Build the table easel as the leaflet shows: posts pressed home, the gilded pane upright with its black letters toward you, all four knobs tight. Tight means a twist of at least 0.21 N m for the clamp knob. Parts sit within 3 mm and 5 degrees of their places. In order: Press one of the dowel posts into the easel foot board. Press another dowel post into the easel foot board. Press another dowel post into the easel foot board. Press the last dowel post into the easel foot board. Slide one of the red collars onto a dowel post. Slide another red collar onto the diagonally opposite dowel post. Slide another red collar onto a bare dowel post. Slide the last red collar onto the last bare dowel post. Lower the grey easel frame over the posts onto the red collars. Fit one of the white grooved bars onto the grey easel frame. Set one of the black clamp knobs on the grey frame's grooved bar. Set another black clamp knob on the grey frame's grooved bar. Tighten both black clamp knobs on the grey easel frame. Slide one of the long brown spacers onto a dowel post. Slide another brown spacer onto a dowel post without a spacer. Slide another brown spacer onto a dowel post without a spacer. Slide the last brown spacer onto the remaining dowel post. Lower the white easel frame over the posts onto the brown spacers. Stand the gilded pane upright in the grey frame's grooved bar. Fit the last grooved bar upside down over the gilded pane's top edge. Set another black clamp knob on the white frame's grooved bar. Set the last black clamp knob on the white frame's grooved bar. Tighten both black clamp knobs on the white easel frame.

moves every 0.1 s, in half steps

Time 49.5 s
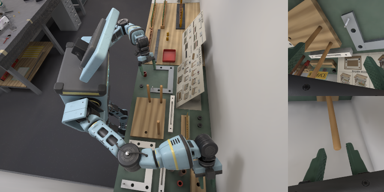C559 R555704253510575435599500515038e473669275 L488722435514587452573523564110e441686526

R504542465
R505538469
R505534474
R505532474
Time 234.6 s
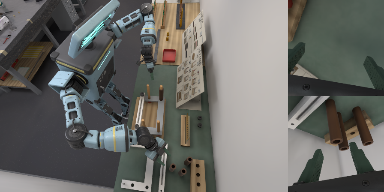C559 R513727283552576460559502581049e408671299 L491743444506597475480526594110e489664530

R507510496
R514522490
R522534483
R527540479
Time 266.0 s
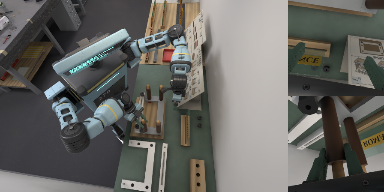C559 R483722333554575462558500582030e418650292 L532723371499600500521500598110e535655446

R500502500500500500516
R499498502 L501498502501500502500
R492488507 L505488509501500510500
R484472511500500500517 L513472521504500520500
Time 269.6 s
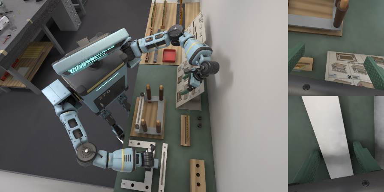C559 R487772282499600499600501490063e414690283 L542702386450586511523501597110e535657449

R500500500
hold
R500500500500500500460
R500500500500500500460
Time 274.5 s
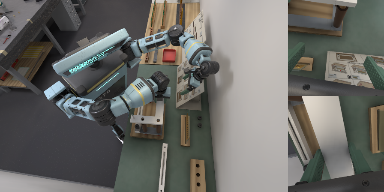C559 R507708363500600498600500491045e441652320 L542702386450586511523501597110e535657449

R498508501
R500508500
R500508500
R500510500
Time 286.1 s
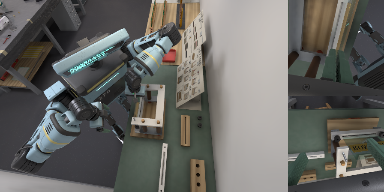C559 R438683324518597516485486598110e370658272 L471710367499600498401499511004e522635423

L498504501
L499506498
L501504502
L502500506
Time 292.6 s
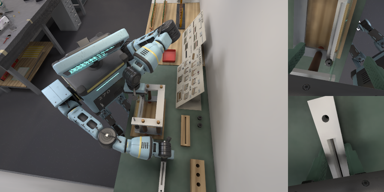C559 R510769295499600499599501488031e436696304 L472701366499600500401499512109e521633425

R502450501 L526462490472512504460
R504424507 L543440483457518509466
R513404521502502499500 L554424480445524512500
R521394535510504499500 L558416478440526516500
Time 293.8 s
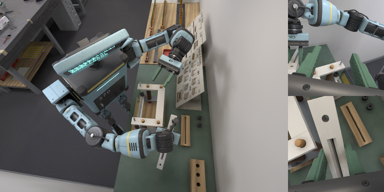C559 R518703319519583552594501466031e431673297 L505649355441530425421499561055e535667465

R470376540546518480500e434500438 L531442493470516524500
R465376538546518478500 L518462497482512518500
R463376538543516477500 L508480498491508511500
R465378536543516477500 L503494497
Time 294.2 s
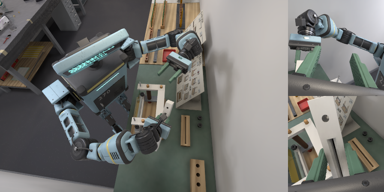C559 R511676328539557572588499453031e418674284 L510640355432510427427500568055e537672461

R465374536543518475500
R464374534542518473500
R464376532539518472500 L498500501
R465380529538516472500
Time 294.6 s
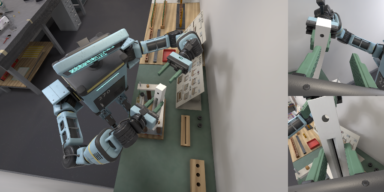C559 R503648335557523578581499441031e407677278 L510639354432509427427500568055e537672461

R468390526534514473500
R473410521527512477500
R479434515520510484500
R486456510513506488500
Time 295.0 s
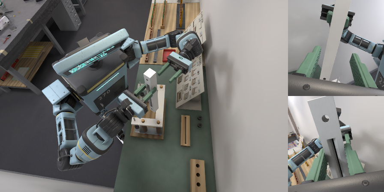C559 R497628340566497575575499433031e403677276 L510639354432509427427500569055e537672461

R493476504
R498490501501500498500
R500498500502500499500
hold
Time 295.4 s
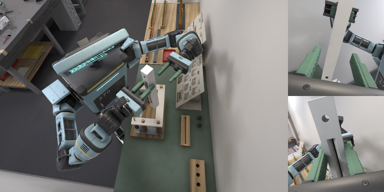C559 R496625340567493574574499433031e403677276 L510639354432509427427499569055e537672461

hold
hold
L491502490
L482502480e501492489
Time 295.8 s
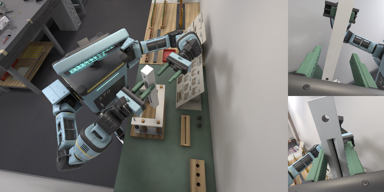C559 R496625341567493574574499433031e403677276 L509640353432509428427499569055e537672460

L470504469e503490480
L462504463e503490474
L464504463
R500498500 L467502468
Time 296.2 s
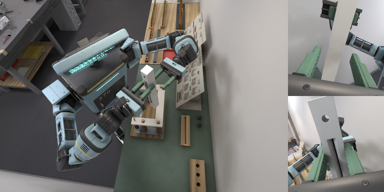C559 R496625340567493574574499433031e403677276 L502640345432509428427499569055e538670455

L472506469
L474502470
L479502477
L485502484
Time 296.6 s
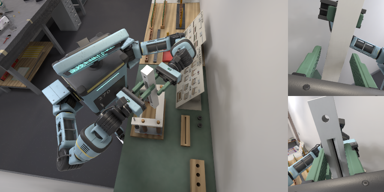C559 R496625340567493574574499433031e403677276 L496641340432509428427499569055e538669449

L491502492
hold
hold
L500500500500500500460
L500500500500500500460
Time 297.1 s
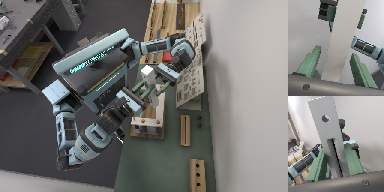C559 R496625340567493574574499433031e403677276 L496641339432509427427499569051e538669448

L500500500500500500460
L500500500500500500463
hold
hold
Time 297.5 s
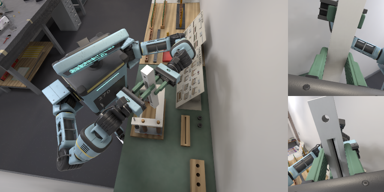C559 R496625340567493574574499433031e403677276 L496641339432509427427499568032e538669448

R500500500500500500520
hold
hold
hold
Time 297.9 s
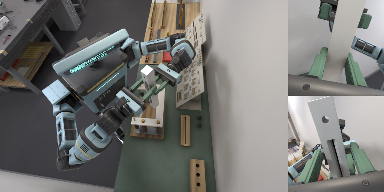C559 R496625340567493574574499433051e403677276 L496641339432509428427499569032e538669448

R498500499 L501498504
R488502487 L512496513
R475504472500500500540 L516498525
R455512455500500500540e453518483 L491508526
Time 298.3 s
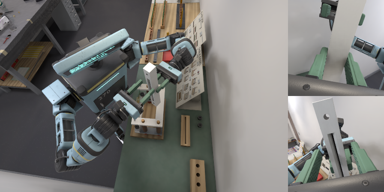C559 R493626336567493574574499433062e400678275 L498641343432509427427499568032e538669451

R438520446496498499540 L451520519
R425540451475490501540 L413532503
R425560464455480503500 L391542493502502499500
R432566474442472503500 L400550501507516494500
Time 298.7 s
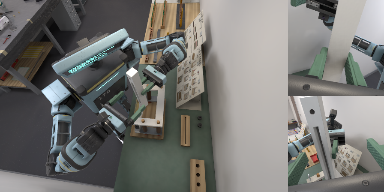C559 R477636326560511579580485442109e388682271 L478649343430511429428499570032e538669452

R438566481435470501500 L425554514512532486500e503500461
R440564482434470497500 L454548520516546478500e500496444
R441562478436470494500 L473534523517556472500e497490426
R441560476436470490500 L484526522516562468500e491482415
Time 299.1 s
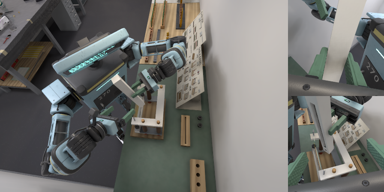C559 R464649321544547577588461474109e385678271 L469659348414531460458500591032e538668441

R444562475438472487500 L488526522513562467500
R449550478445476485500 L490524524508562464500
R459540483456480486500 L495526525504560463500
R473528487470486490500 L499526525501560462500
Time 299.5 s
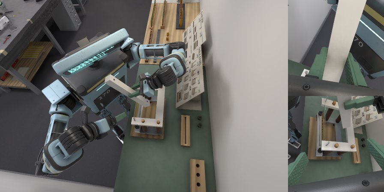C559 R454660316538569561585447506109e380677270 L467664353417556502503500600032e534663422

R485516492482490495500 L503526524497562463500e467466431
R493508496e491494498 L505526524492562465500
L506528521488560466500
L508526521484560467500
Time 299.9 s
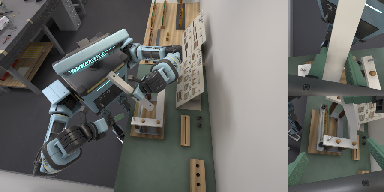C559 R453661315537572559584447512109e378676270 L468670357439574528542501591032e527658409

R501500502500500500500 L510526518480562468500e472460477
L509526516477562471500e472436498
L508524514476560474500e474430512
L510524514472558477500e479436521
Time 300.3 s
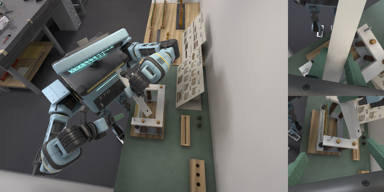C559 R453661315537572559584447512109e378676270 L470676361476591534582500557032e521646407

L509526510469560480500e486446529
L507524508466560485500e497468530
L505522509466560489500e512498528
L503524510465558494500e521512529
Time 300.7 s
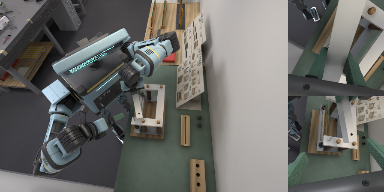C559 R453661315537572559584447512109e378676270 L472682363498599515599500514032e521640413

L501532510468554499500
L500546513479538500500
L498554513487522500500
L496546507
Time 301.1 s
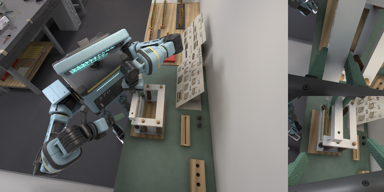C559 R453661315537572559584447512109e378676270 L472693366500600500599500489032e527646418

L499530502
L500516500
hold
hold
hold
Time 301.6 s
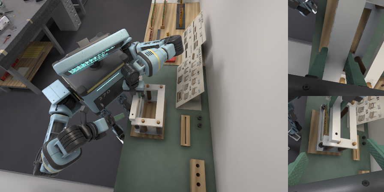C559 R453661315537572559584447512109e378676270 L471696366500600500599500489032e528649418

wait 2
L500504500
L500508500
L500510500
L500510500e501500502
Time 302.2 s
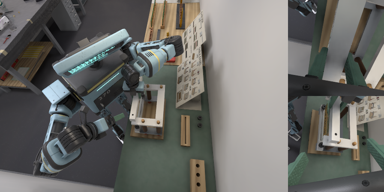C559 R453661315537572559584447512109e378676270 L471697366500600500599500489032e528650417

L500510500e501500502
L498508501e499502498
L498510501e502504499
L500510500
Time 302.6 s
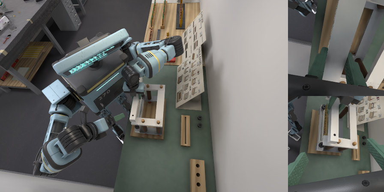C559 R453661315537572559584447512109e378676270 L471700366500600500599500489032e528650417

R500498500 L500510500
L498510501
L498510501
L499510502
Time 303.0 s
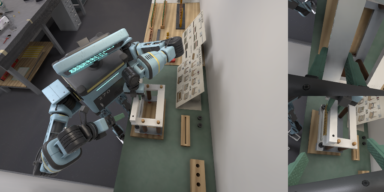C559 R453661315537572559584447512109e378676270 L471702366500600500599500489032e528651417

L499510502
L498510501
L498510501
L498510501
